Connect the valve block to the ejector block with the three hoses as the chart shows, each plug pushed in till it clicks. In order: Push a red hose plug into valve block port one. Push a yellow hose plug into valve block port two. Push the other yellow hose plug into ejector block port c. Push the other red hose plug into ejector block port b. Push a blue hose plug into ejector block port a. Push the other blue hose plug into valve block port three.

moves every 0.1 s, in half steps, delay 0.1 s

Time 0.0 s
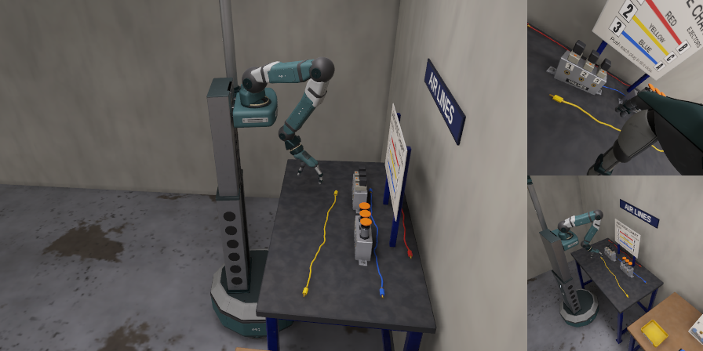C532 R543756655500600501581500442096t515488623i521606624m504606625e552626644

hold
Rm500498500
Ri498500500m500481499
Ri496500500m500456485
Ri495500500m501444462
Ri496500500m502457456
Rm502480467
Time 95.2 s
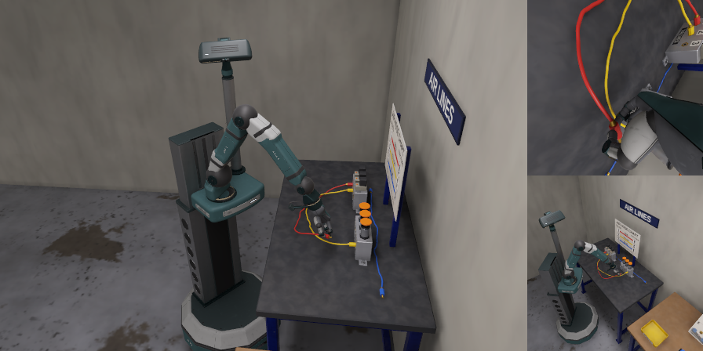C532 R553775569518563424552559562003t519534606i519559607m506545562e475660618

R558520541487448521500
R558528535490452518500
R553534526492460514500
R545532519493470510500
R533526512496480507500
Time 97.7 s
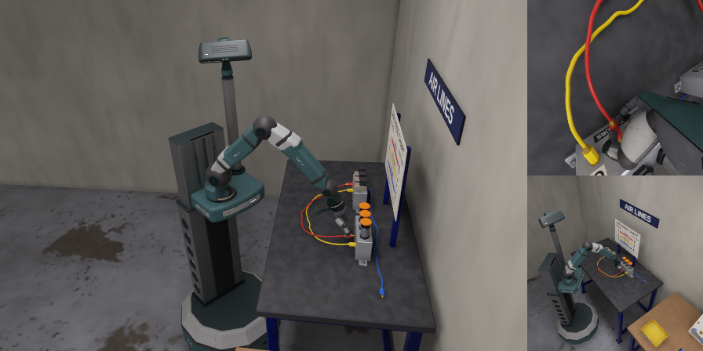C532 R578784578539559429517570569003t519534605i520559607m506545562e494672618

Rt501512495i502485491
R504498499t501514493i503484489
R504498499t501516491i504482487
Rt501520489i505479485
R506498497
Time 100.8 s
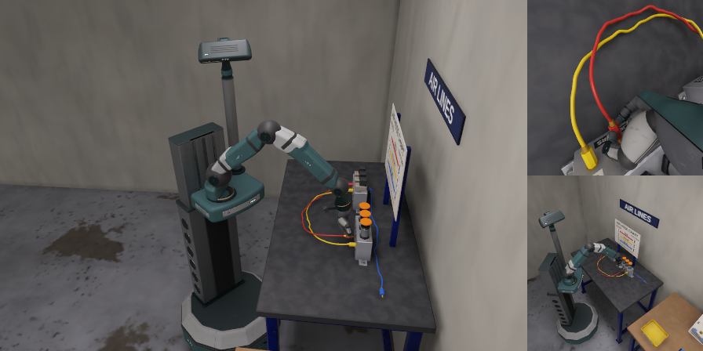C532 R577785578531570435496569572004t518533606i518558608m506546562e498676616

Rt500517491i504482487
Rt500519490i504480486
Rt500521488i505478484
Rt500522488i505478483
R501498499
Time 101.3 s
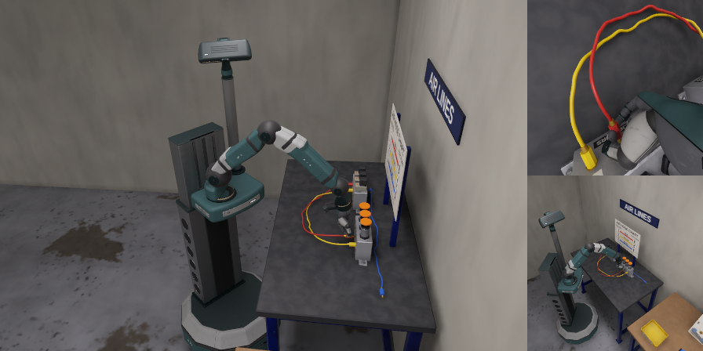C532 R577785578531570435496569572004t519533606i518558607m506546562e498676616

R493498499
R486498500500502500500
R483500503t501520489i505478484
R489500503t500517492i504481487
Rt499512494i503485489m500500499
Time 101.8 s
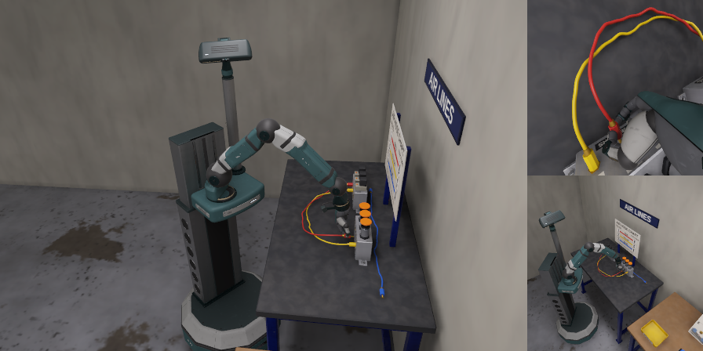C532 R575785579531570435497569572004t518533606i519558608m506546562e497675617

Rt499509496i503488492
hold
Rm500500501
hold
hold
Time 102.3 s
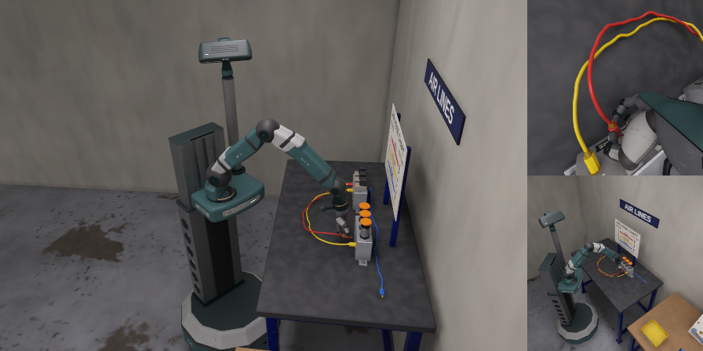C532 R575785579531570435497569572003t516533606i523558608m506546561e497675617

hold
hold
Rt503509496
hold
hold
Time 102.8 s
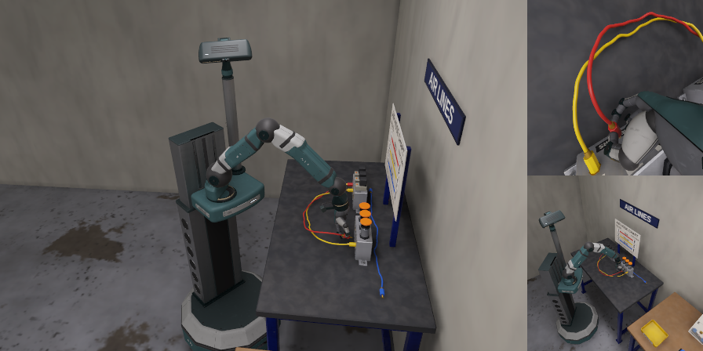C532 R575785579531570435497569572003t516534606i524557608m506546562e497675617

hold
hold
Rt504509496i497488492
hold
R497498500494510475500
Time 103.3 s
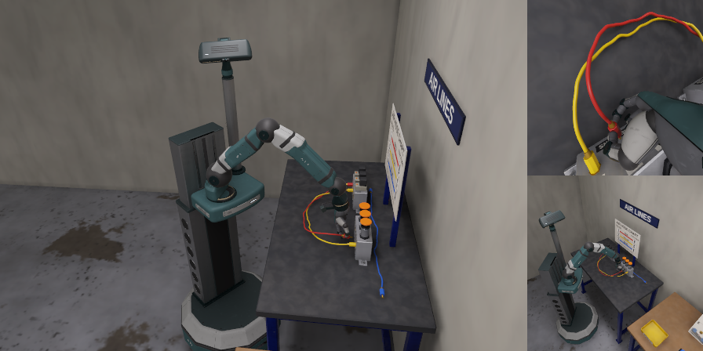C532 R575785579531570435497569572003t517533607i523558608m506546562e497675617

R494496500487524436500
R494492503488524432500t501511495
R501492501495514462500t501514493i503485490m500499500
R514500500t501517491i503484488
R514502500t501516492i504484489
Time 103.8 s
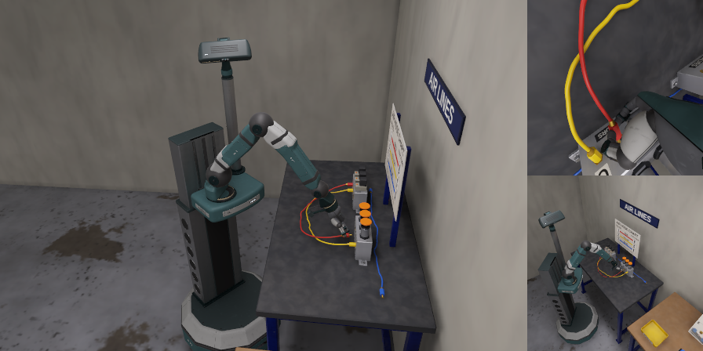C532 R575783578543551426533568566004t520533607i518558607m506545562e491669619

R510500499t500512495i503488492m500500499
R510498499t500510496i503489493
hold
R503500500m500500501
hold
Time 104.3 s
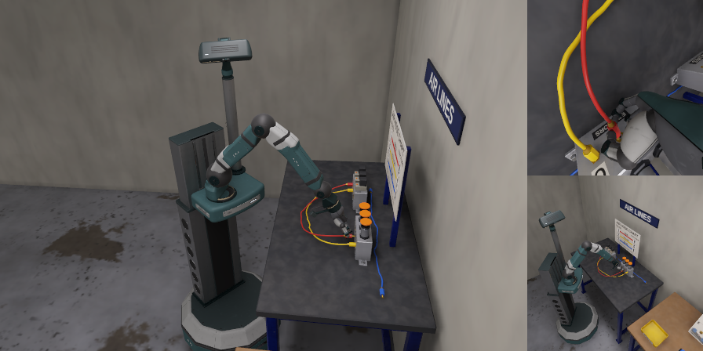C532 R578784578543552426532568566004t520533607i524557607m506545562e492670618

Ri495489492
hold
R503500500
R508496497t504513493i500485491
R511496497t502516492i502484490
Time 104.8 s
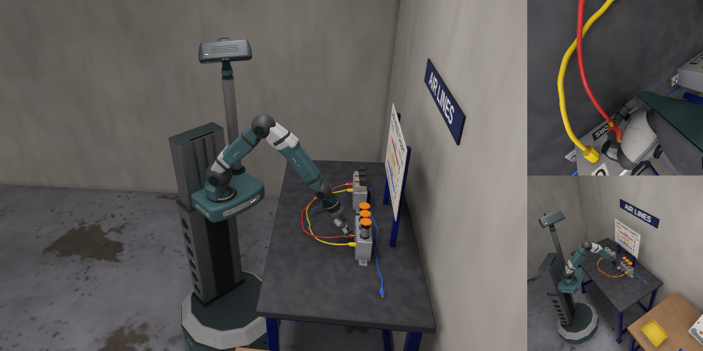C532 R578784578543552426532568566004t520533607i520558607m506545563e492671618

R517496494t501518490i503483489
R520496494t500520489i504482488
R523496491t499522488i505480486
R524496493t497522487i505479485
R523494491
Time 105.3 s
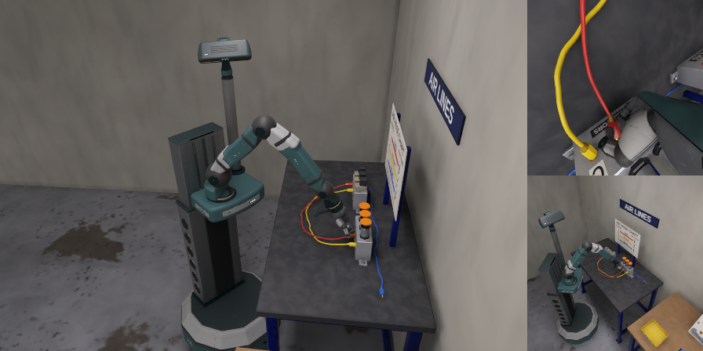C532 R581783577543552426532568566002t526534606i519557606m506545563e494672618

R517496494
R517496494499500499500
Rt494522485i504480487
hold
hold
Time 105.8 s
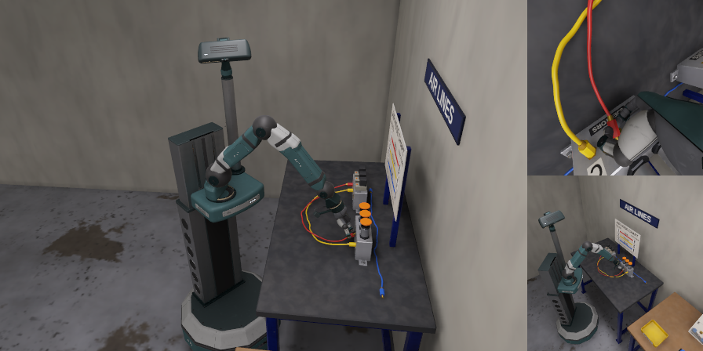C532 R581783577544551426532568566001t527534606i519557606m506545562e494672618

hold
hold
hold
R514496491
hold
hold
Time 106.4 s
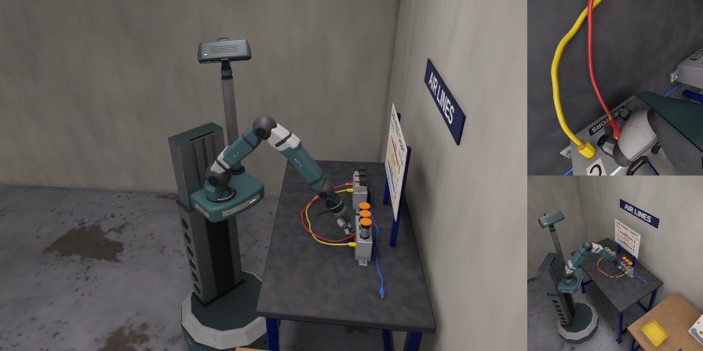C532 R581783577544551426532568566001t528535606i519557607m506544562e494672618

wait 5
R517496491
R520494489
hold
hold
hold
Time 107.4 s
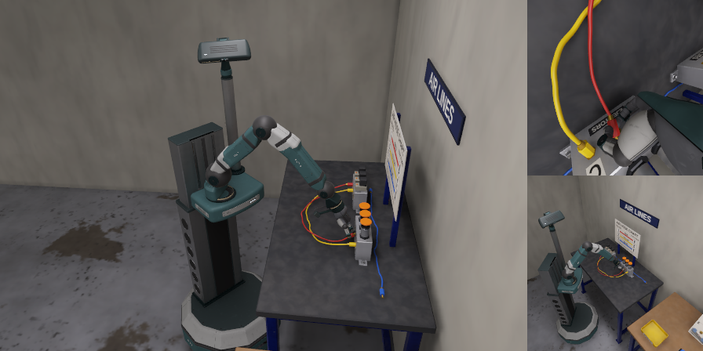C532 R582783578544551426532568566001t528535606i519557607m506544561e494672618

hold
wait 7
R510498493t496514492i503487492
R500500497t499502499i500497499m500500501
R500500497t500498500i500501500m499500500
R500500494501502501500t500497500i500504500m500500499
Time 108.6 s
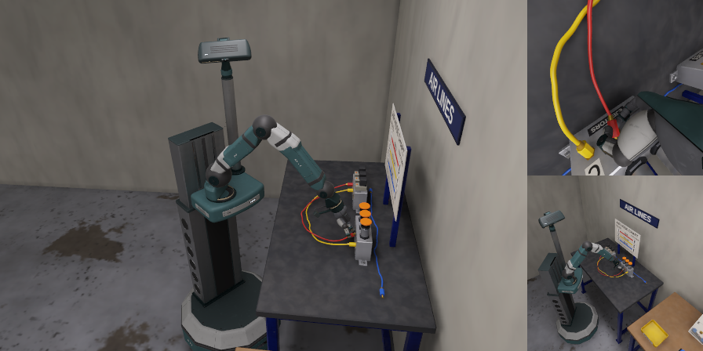C532 R581783578545551426532568566002t529534606i519557607m506544562e494672618

Rt497493500i499509500m500500502
R496502496500498503500t494491502i499511500m501500505
R475504497496488516500t491494501i499508500m501499511
R455506500493478527500t492499500i499503500m501500511
R462502502495482520500
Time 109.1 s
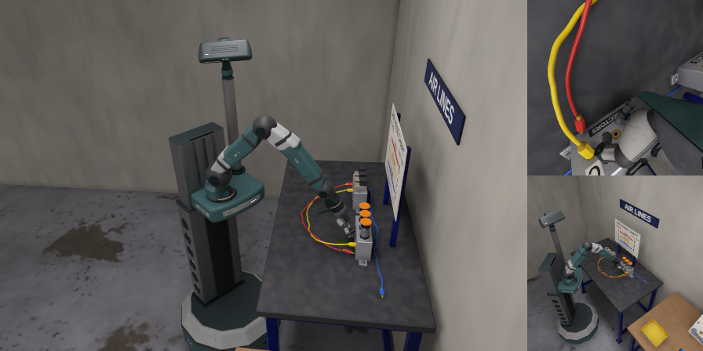C532 R580784578545552427527570566016t524525607i517568607m506544566e493671618

R483500500497492509500t497502499i500499500
hold
hold
R500500500t499500500
hold
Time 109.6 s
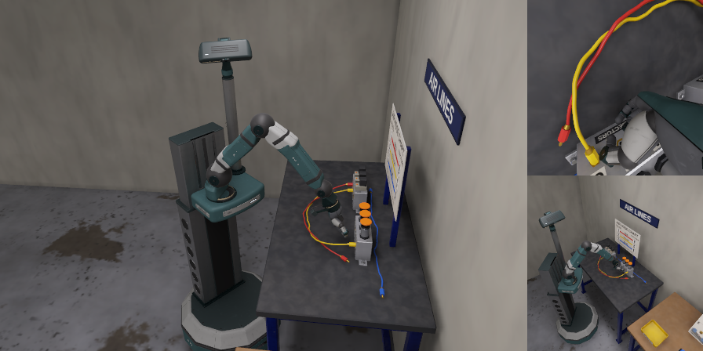C532 R575784578546554429515574566014t518527606i517568607m507544574e492670618

Rt500504500i501495500
hold
Rt500504500
Rt500503500i500495500
hold
Rt500502500i500495500
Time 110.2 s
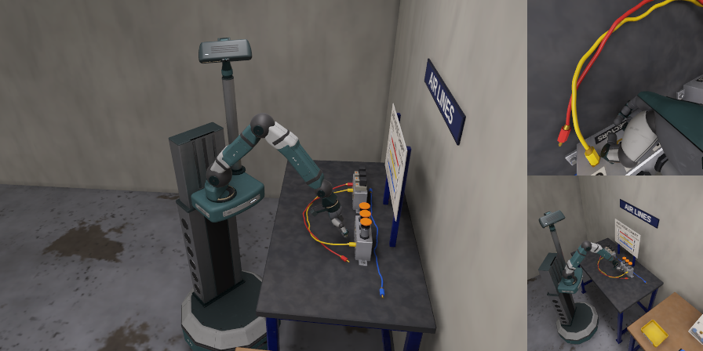C532 R575784578546554429515574566008t518531606i518562607m507544574e492670618

Rt500502500i500495500
Rt500503500i500495500
Rt500503500i500495500
Rt500503500i501495500
Rt500503500i500496500
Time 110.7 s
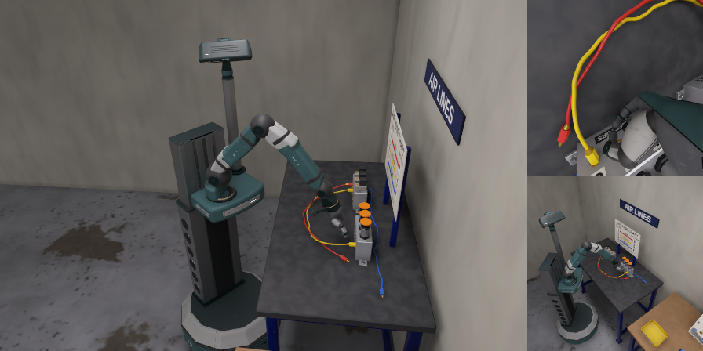C532 R575784578546554429515574566000t517534607i519555608m507544574e492670618

Rt500503500i500497500
Rt500503500
Rt500504500
Rt500505500
Rt500502499
Rt501502498i501497498m500500499
Rm500500497
R504500499
R508498497t500502499m500500497
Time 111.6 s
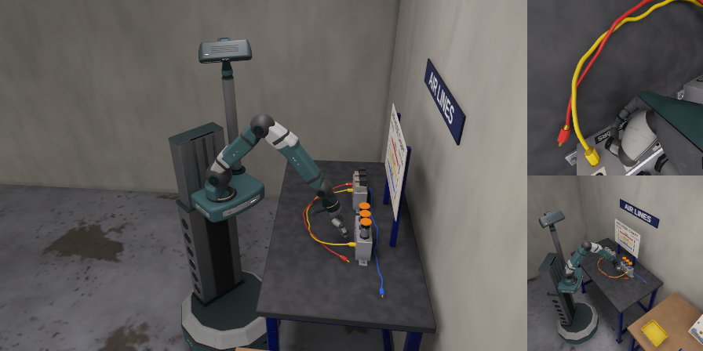C532 R575784578546554429515574566000t518540606i519551608m507544573e492670618

R513498496m500500497
R516496496
R516498496
R511498497
R506498497
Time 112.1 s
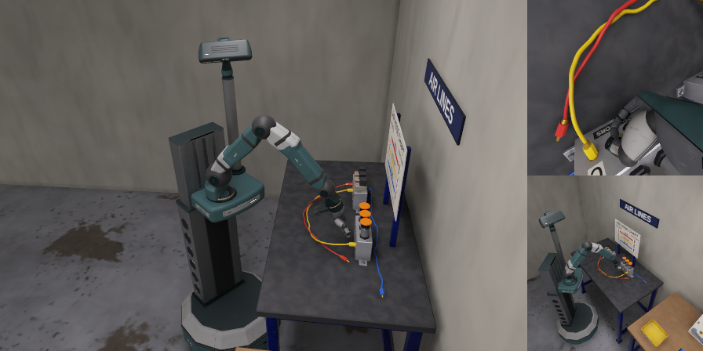C532 R578784577546554430515573566000t518540606i520551608m507544569e493671618

Ri500498499
hold
Rt500501499
hold
Ri500499499
hold
R497502503
R496504504
R496504504
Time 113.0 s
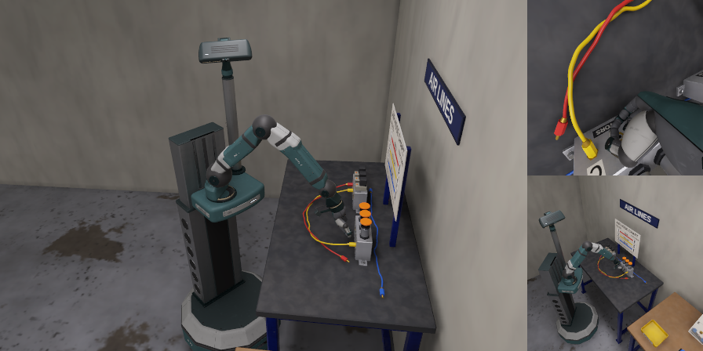C532 R578784577546554430515573566000t518539606i519551607m507544569e493672618

hold
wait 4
R497500500
hold
hold
hold
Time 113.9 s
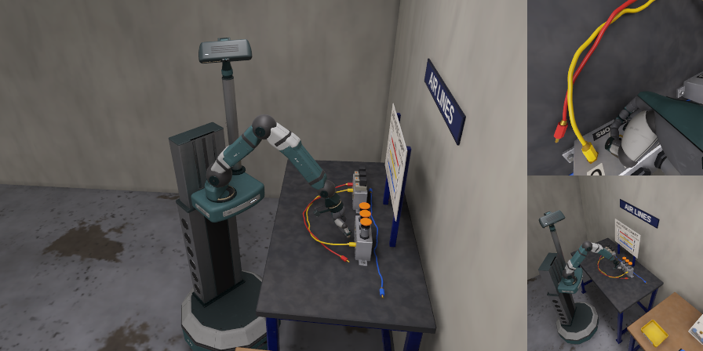C532 R578784578546554430515573566000t518539606i519551607m507544569e493671618

Rt500502499
hold
Ri500498499
hold
R501500499
R507500499
R511500500
R508500500
R503500500500500500500
hold
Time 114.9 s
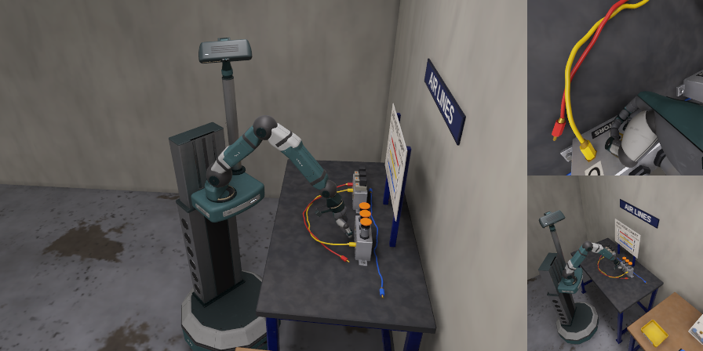C532 R579784578546554430515573566000t517539606i519551607m507544569e494672618

hold
Rt500500499i500500499
R499500499t500495501i499507501m500500502
Rt500489501i498514501m499501503
Rt500488502i498516501m499501504
Rt500490502m500500502
R497500500t500495500m500500502
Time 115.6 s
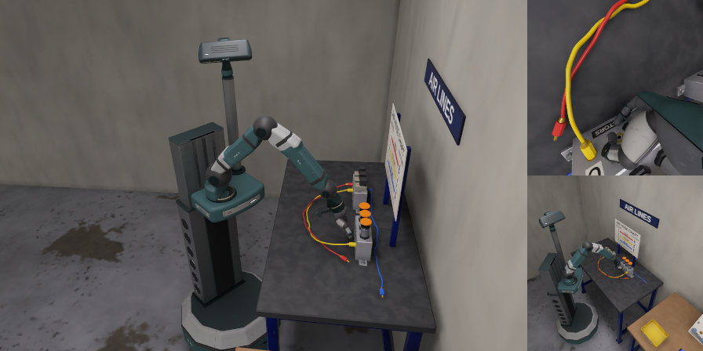C532 R579784577546554430515573566011t517529607i517565608m506545572e494672618

R483500503500498503500
R469498506499496507500t500500499i500500499m500499502
R473498504
hold
hold
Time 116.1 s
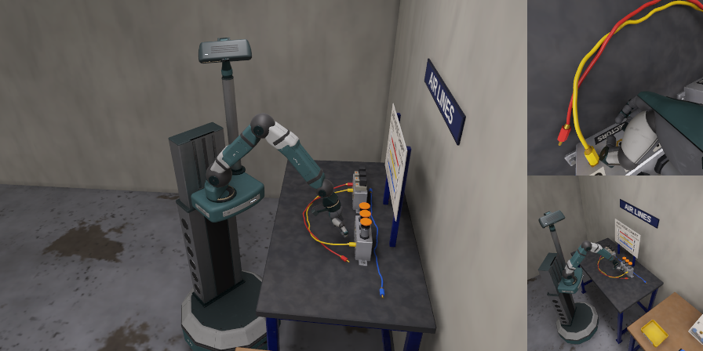C532 R575784578546555430511574566015t517526607i517568607m506544574e492670618

hold
hold
Rt500505500i500496501
hold
Ri500495500
Ri501494500
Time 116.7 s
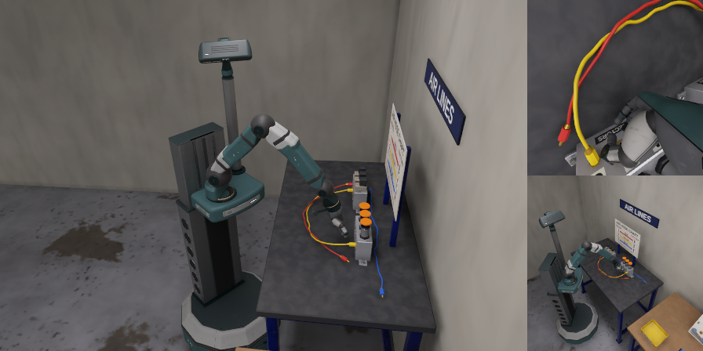C532 R575784578545555430511574566010t517529607i517565608m506543574e492670618

Ri501494500
Rt500501500i501495500
Rt500502500i500494500
Rt500503500i500494500
Rt500504500
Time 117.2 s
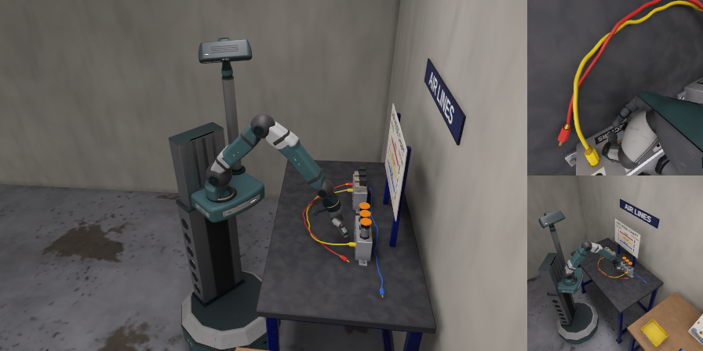C532 R575784578545555430511574566003t517532607i518557608m506543574e492670618

Rt500504499i501495499
Rt500504499
hold
Rt500503500
Rt500504500
hold
Rt500504500
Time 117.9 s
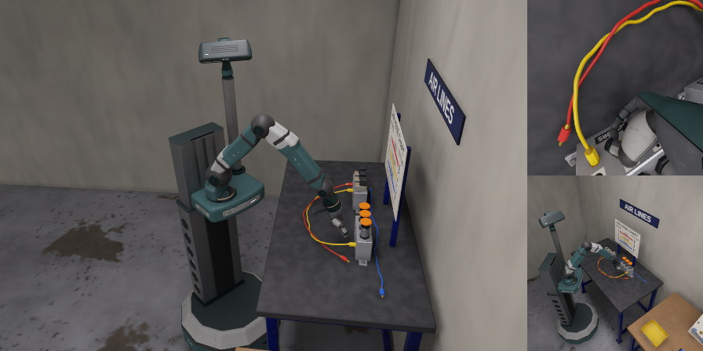C532 R575784578545555430511574566000t517538606i519552608m506543574e492670618

Rt500501499i500498499
Rt500501499i500497499m500500497
R503500500t501501498
R508498497m500500497
R513498496t501502499m500500497
R516498496
R516498496m500500498
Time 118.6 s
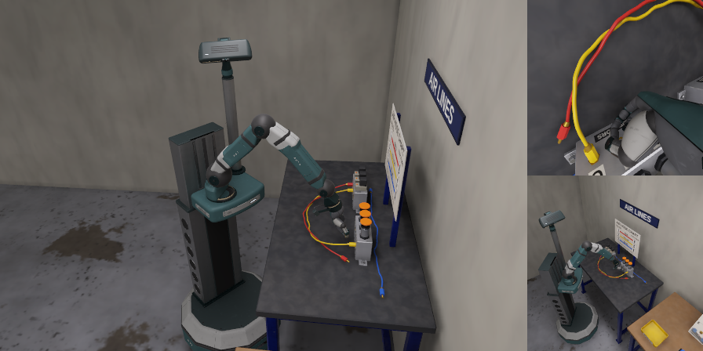C532 R576784578545555430511574566000t518539606i519551608m506543571e493671618

R511498497
hold
R503498500
Rm500500499
R500500500500500500500
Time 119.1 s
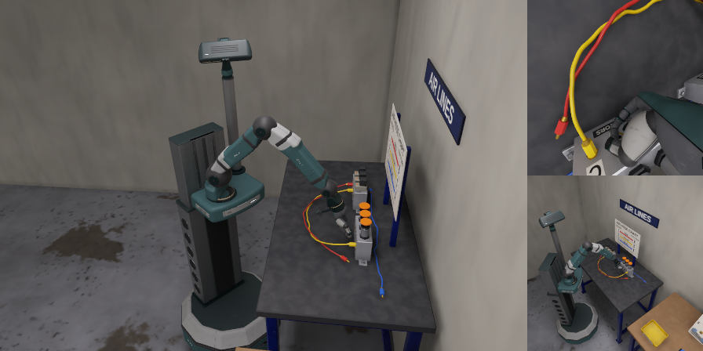C532 R579784577545556430511574566000t518539606i519551608m506543569e494672618

hold
Rt500502499
hold
R497502503
R496504504
hold
Rt500501499
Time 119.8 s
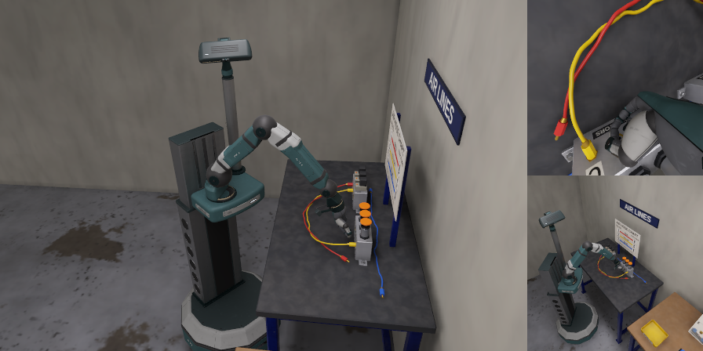C532 R578784578546556430511574566000t517539606i519551608m507543568e494672618

Ri500499499
hold
R499500501
R497500500
R497500500
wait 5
R496496504500498500500
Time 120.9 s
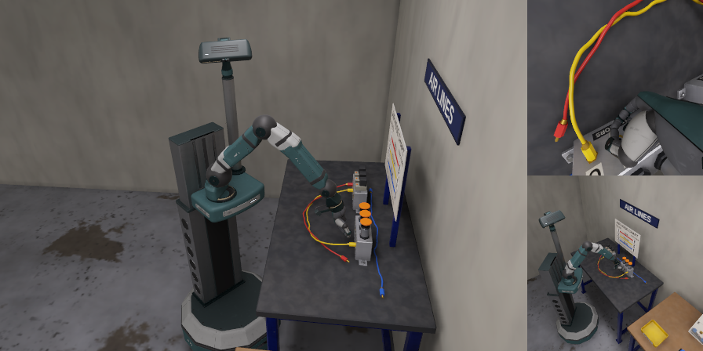C532 R578784578546556430511574566000t517539606i519551608m507543568e494672618

R489492509
R476482516
R463470520501502499500
R453462519504510496500
R449458515508520491500
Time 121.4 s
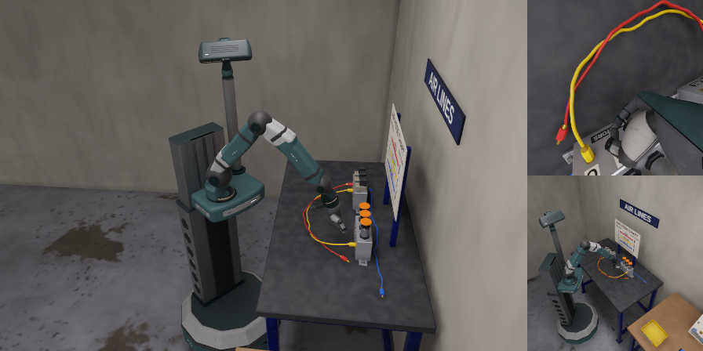C532 R572780581546555431512574567000t517539606i519551608m507543568e489668620

R453462505513534487500
R459468496518546481500
R466474489522554477500
R472478486525556474500
R476480485527558473500
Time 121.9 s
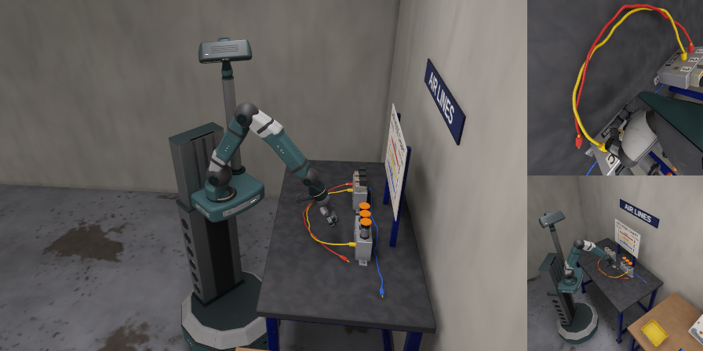C532 R561772581531560426543561567000t517539606i519551608m507543568e477660623

R477480483529558473500
R481484479531558474500
R486488475531556477500
R493492470532556479500t500502499
R498492465534558480500
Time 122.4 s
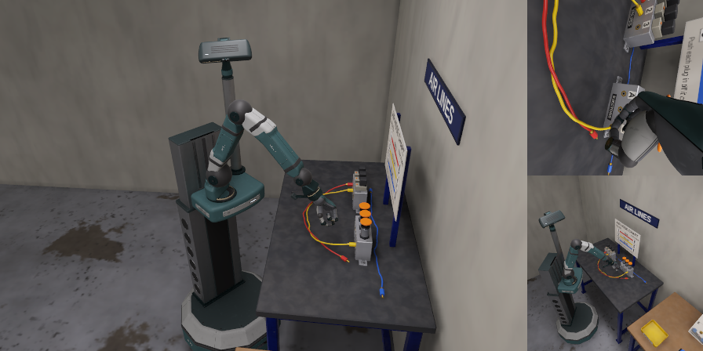C532 R555768576506576435587528541000t517539606i519551608m507543568e471657623

R500496460535558481500
R500498460535558481500i501498499
R500498460534558480500t501502499
R498496459534558480500
R497498460534558480500i500498499
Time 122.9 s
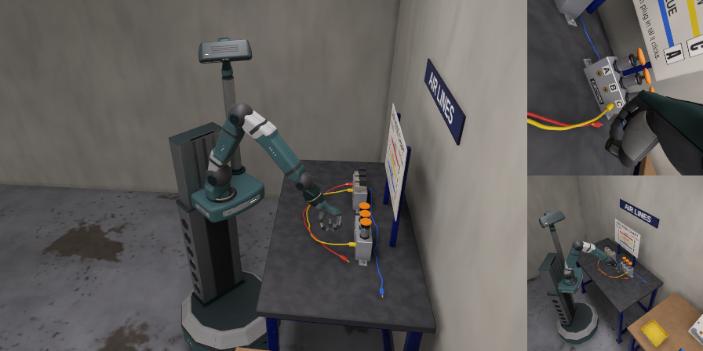C532 R555767568494593463600505495000t517539606i520551608m507543568e471658619

R498498459532556479500
R500502458532556479500
R504504459532558479500i500499499
R514514460535556481500
R527522462537556483500
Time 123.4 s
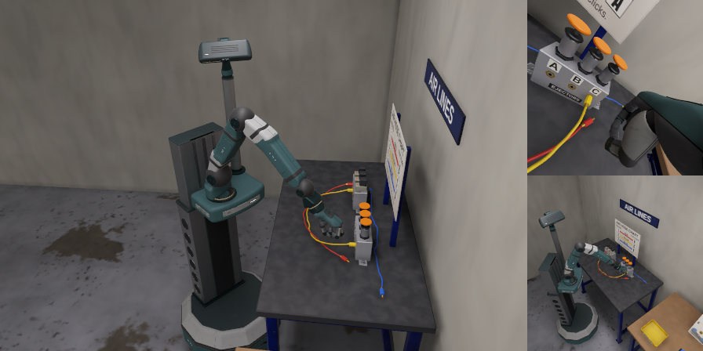C532 R556768559501600495584497446000t518539606i520551607m507543568e473660614

R539530460538556484500
R546536461537556486500
R548540469534550488500
R545544480530544490500
R537546497524532493500
